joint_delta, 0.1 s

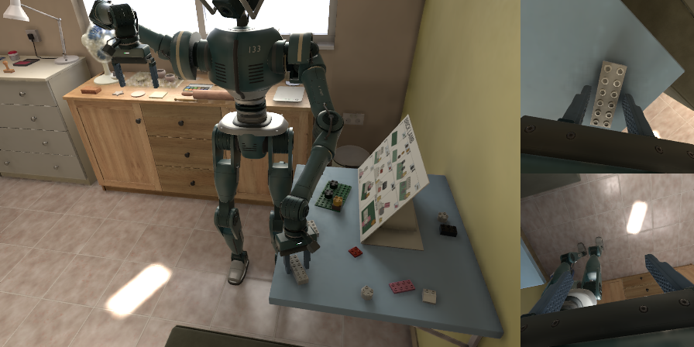R joints -3 117 33 126 -51 96 -134, 292 -297 447, 0 0 -100, 0 -100 0, 110. L joints 63 22 -80 39 -112 65 48, 613 269 22, 12 6 -99, 46 -89 0, 48. Torso joints 489. Base. Camera 1309 333 862, -79 -18 -58, -20 98 -4

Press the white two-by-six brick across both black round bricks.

L500501500502499500502500 B500500500
